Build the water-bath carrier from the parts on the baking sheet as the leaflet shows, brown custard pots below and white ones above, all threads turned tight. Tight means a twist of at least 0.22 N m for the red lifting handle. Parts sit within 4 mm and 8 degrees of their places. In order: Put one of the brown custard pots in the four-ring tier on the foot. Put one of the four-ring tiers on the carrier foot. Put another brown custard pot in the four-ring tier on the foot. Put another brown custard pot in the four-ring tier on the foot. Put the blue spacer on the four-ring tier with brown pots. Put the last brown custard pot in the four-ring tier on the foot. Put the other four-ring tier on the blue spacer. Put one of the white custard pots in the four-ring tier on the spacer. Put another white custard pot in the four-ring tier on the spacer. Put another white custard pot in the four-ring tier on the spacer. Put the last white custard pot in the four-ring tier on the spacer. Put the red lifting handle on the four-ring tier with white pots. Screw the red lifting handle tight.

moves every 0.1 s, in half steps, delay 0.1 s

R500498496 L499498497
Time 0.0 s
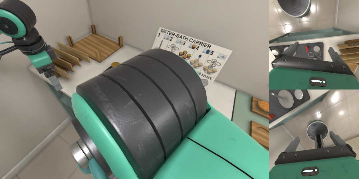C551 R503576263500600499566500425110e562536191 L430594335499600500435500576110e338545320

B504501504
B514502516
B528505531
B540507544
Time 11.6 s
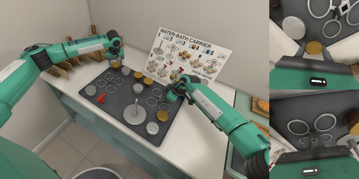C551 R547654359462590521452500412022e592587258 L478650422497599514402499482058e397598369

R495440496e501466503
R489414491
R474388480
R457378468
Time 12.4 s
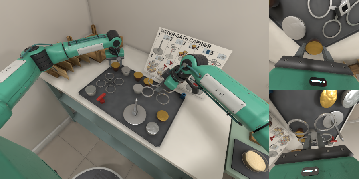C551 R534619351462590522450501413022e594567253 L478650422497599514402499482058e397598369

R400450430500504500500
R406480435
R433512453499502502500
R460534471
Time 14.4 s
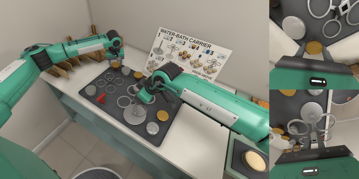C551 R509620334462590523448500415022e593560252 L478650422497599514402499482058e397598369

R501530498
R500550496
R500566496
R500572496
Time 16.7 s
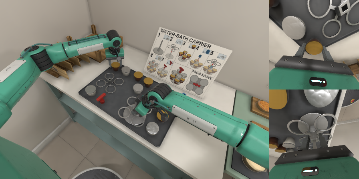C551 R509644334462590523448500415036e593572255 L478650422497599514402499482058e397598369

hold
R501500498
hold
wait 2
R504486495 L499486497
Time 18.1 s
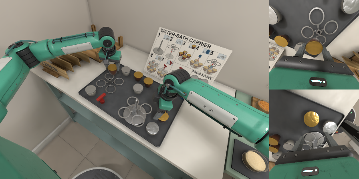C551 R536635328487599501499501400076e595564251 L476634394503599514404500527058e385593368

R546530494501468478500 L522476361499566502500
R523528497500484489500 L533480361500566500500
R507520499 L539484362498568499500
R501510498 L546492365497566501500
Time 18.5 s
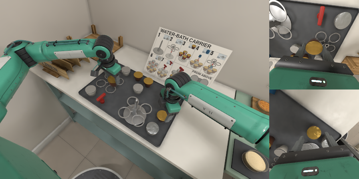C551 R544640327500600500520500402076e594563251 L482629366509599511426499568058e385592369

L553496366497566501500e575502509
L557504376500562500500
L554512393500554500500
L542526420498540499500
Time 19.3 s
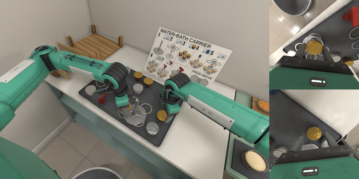C551 R545641327500600500519500402076e594564251 L498635331513599502480500598058e408597370

L498500499
hold
hold
hold
hold
L499498497
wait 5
R499508497 L499508497500502500500
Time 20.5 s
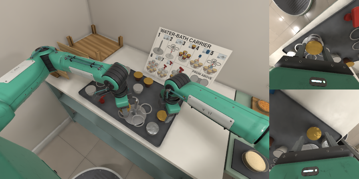C551 R545641327500600500519500402076e594564251 L497636331513599502480500598058e408598369

R499518497 L497520497
R499526497501500498500 L498528499
R498526499 L498530499
R498522499 L499526497
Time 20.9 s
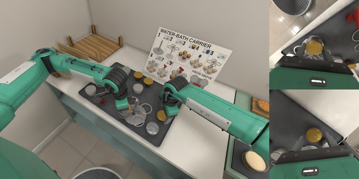C551 R545645327500600500519500402076e594566251 L497641331513599502481501598058e408600369

R499516497 L499520497
R499508497 L499514497
R501502498500500500478 L499508497
L499504497
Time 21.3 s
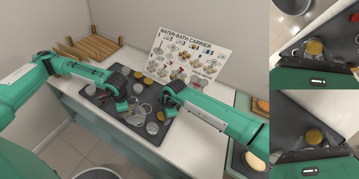C551 R544649327500600500519500402076e594568252 L497645330513599502481501598058e407603369

L498502499
R498498499
hold
hold
hold
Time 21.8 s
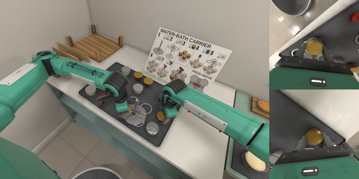C551 R545649327500600500519500402058e594568252 L497646330514599502481500598058e407603369

hold
L498498499500500500500
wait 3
R499498497 L499500497500500500513
L499502497
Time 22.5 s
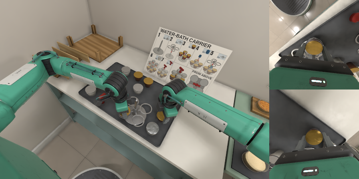C551 R545649327500600500519500402058e594568252 L497646330514599502481501598059e407603369

L499502497502500501500
hold
hold
hold
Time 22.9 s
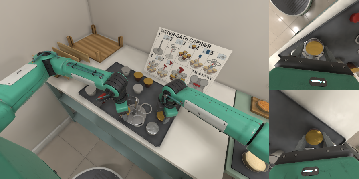C551 R545649327500600500519500402058e594568252 L497646330513599503481500598071e407603369

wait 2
L499486497
L499472502500498500500
L494458524499486502500
L491454551498470504505
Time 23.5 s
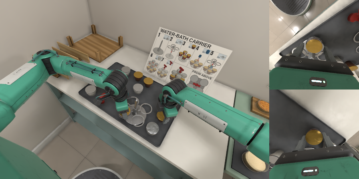C551 R545649327500600500519500402058e594568252 L497642331513599503479500598071e407602369

L490456583498450504500
R498496499 L491464610498436505500
R498486499 L498474624498426505500
R496470500 L510482627496422505500
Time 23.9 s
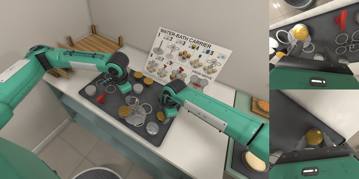C551 R544649327500600500519500402058e594568252 L496634351508600505444500583076e403597370

R480446506 L523490622496422505500e528488501
R456430516 L533496619496420505500e546486500
R428428529500498500500 L543500615495420502500e564492498
R410440537 L552508610495424502500e575494494
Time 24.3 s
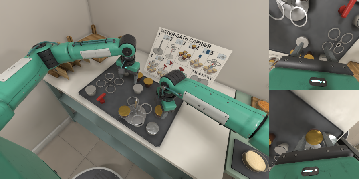C551 R538637330500600500520500402058e592563254 L501633377501600504407499537076e408594370

R420474533500498500500 L558518598496430500500
R445504521 L558524582497440501500
R474518508 L548528554498456499500
R494516499502500501500 L533530530501474498500
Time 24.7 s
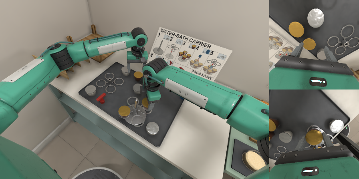C551 R524634337501600500521500402058e583560265 L513637397499600499400498490076e424593368

L515526511503488499500
R499500497 L504518502
L501510498
hold
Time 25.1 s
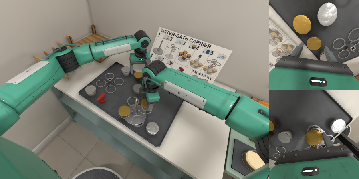C551 R524635336500600500521500402058e583561266 L516642400499600500402499482076e429595366

hold
hold
hold
hold
hold
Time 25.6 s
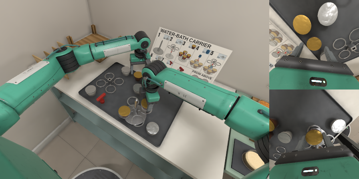C551 R524635337500600500521500402058e583561266 L516642400499600500402499482076e429595366

R500508496 L500506496
R502518496 L500516496
R502528496 L502526496
R499530497 L501528498
R499526497 L499522497
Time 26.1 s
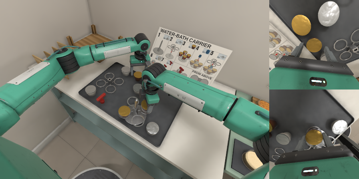C551 R524639336500600500521500402058e583563267 L516646399499600500402499482076e429597366

R499520497 L497514497
R499514497 L499506497
R499508497 L499502497500500500478
R501504498
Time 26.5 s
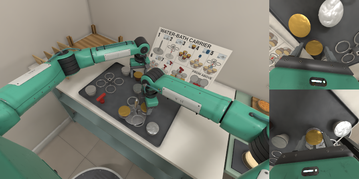C551 R524644336500600500521500402058e583566267 L516650399499600500402499482076e429599366

L499498497
R499500497
hold
L499498497500500500495
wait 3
R499502497500500500513
hold
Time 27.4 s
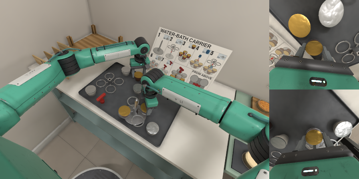C551 R524645336500600500521500402058e583566267 L516650399499600500402499482058e429599366

hold
hold
hold
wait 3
R501484498e497490501
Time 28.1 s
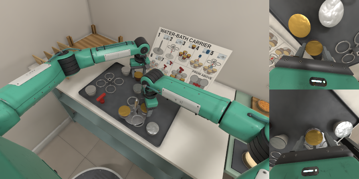C551 R524645336500600500521500402071e583567268 L516650399499600500402499482058e429599366

R504470500e499484497
R522458510500510500500e504482491
R548454521500524500471e508486486
R582458538500538500500e508488486
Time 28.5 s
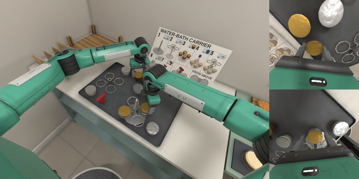C551 R527639338500600500516500401071e584563266 L516650399499600500402499482058e429599366

R605470549500548500500
R618484554502554501500
R620494555502556501500 L501496498
R620502555500556500500 L499486497
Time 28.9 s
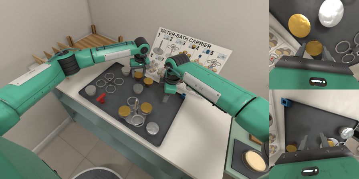C551 R549634349500600500480500402042e586562263 L516650399499600500402499482058e429599366

R616510554500554500500 L497470497
R609518550501550498500 L496450485e498476504
R596526545501546498500 L495438467e493472506
R570532531501532498500 L489434436e482480507
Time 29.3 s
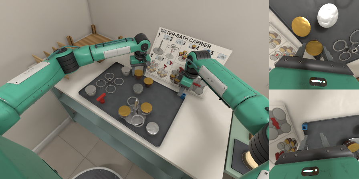C551 R574637360499600500445499417042e584567267 L516643397499600500402499482058e429597366

R540536518501520498500 L485440410e475490507
R516530507 L482452392e476498505
R504520502 L481462385e481494505
L481476380497498501500e482482505
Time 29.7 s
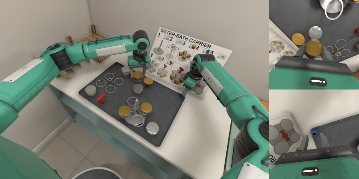C551 R582644364499600500434499425042e581573271 L513632378500600500402500482058e423594368

L480488382e485484504
L481500389
L484510403
R499500497 L489522430
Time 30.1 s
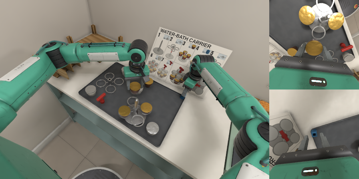C551 R582644364500600500434500424042e581573271 L509630355499600500402499481058e419591369

L493530457500498500500
L496526479
L499518493
L501508498
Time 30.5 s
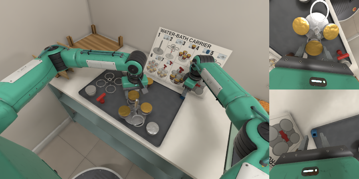C551 R582645364500600500434500424042e581574271 L508636347499600500402499481058e419595369

hold
hold
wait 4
R496506498500498500500 L499506497
R496516498500494500500 L499516497
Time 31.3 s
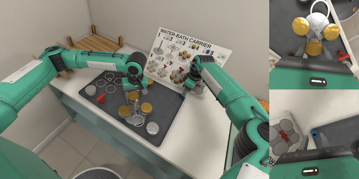C551 R582645364500600500435500424042e581574271 L508637347499600500402499481058e419596369

R496524498 L498526499
R498528499 L498530499
R498522499 L498528499
R499514497 L499522497
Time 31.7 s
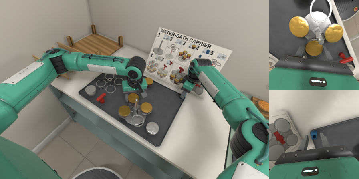C551 R582650365500600500436500423042e581576272 L508642347499600500402499481058e419599368

R499508497 L499514497
R499504497503500499471 L499508497
L498502499
R499496497500500500500 L498500499
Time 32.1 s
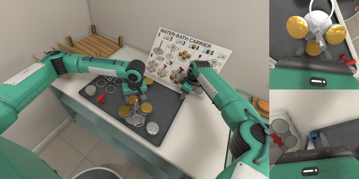C551 R582652365500600501437501423030e581578272 L508646347499600500402499481058e418601368

hold
L499500497
hold
R499498497500500500490
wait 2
L499500497500500500513
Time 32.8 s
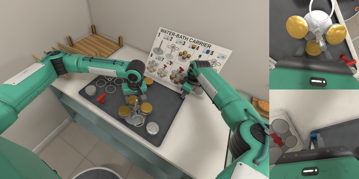C551 R582652365500600500436500423021e581578272 L508646347499600500402499481058e418601368

hold
hold
hold
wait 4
L498486499
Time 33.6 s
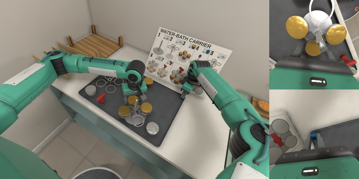C551 R582652365500600500437500423021e581578272 L508646347499600500402499481071e418601368

L501472503500504500500
L510458517500520500500
L524452539500540500505e521464503
L543458567500566500500e530460500
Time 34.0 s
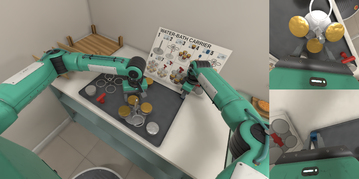C551 R582652365500600500436500423021e581578272 L509641349499600500401499486071e419599368

L554468590500588500500e548464495
L559482600500600500500e557474490
L560492601501600498500e563476486
L557504595501594498500
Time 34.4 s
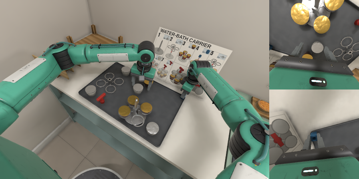C551 R582652365500600500436500423021e581578272 L520635366499600499410499544076e428591367

L550514585503586499500
L536526562503564499500
L522532538503540497500
L510528517503518499500
